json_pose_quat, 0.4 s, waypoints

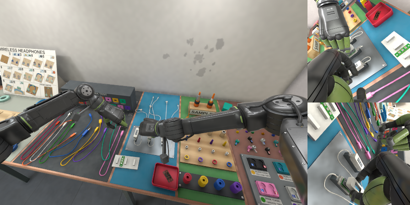R 490 16 53, 50 -9 -86, 20 98 1, 6, tips 15 31 124, 16 60 125, 7 45 62, -10 43 56, -22 41 50. L 496 164 78, 1 -4 -100, 20 98 -4, 14, tips 17 -26 106, 17 -68 107, 7 -43 74, -10 -40 66, -21 -39 59. Base. Camera 120 0 584, 74 -1 -67, -1 -100 0
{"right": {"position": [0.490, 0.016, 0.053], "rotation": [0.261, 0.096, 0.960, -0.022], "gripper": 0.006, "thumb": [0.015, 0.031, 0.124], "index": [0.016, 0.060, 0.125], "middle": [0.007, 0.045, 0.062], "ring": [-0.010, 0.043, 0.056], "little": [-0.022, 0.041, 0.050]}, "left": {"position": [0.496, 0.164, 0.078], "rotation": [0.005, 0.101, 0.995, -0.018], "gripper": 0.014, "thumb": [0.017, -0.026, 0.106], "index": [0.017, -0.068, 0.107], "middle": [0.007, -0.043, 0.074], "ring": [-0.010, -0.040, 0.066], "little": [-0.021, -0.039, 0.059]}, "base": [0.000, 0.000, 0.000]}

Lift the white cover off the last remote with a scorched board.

{"right": {"position": [0.490, 0.016, 0.039], "rotation": [0.264, 0.105, 0.959, -0.013], "gripper": 0.000, "thumb": [0.015, 0.038, 0.122], "index": [0.017, 0.053, 0.123], "ring": [-0.010, 0.042, 0.056], "little": [-0.021, 0.041, 0.051]}, "left": {"thumb": [0.018, -0.026, 0.107], "middle": [0.007, -0.043, 0.075], "ring": [-0.010, -0.040, 0.065], "little": [-0.021, -0.039, 0.058]}}
